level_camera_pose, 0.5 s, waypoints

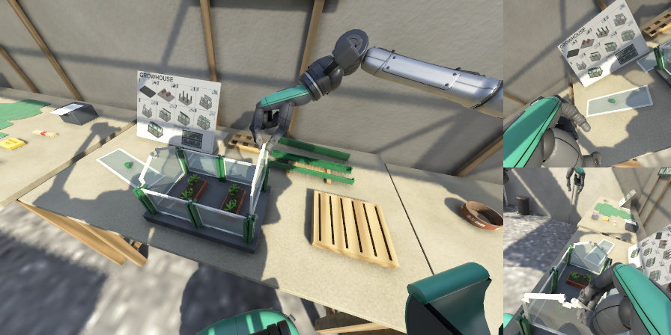R 38 224 309, -18 92 -35, -94 -7 32, 0, tips 15 39 124, 24 53 125, 6 53 124, -10 43 56, -22 42 51. L -541 178 254, 0 100 0, -10 0 -99, 19, tips 15 -23 124, 15 -70 125, 7 -44 74, -10 -40 66, -21 -39 59. Base. Head -14 37. Camera 495, 2 69 72, 100 -3 0
R509556327482592465406493532000t500500500i500500500m500500500r500500500l500500500 L365544314500600500490500401019t500500500i500500500m500500500r500500500l500500500 B500500500 E500500

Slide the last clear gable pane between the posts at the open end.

R510570327482592465406493532000t502519492i498490496m499492496r500499500l501499501 Lt500500499l501501500
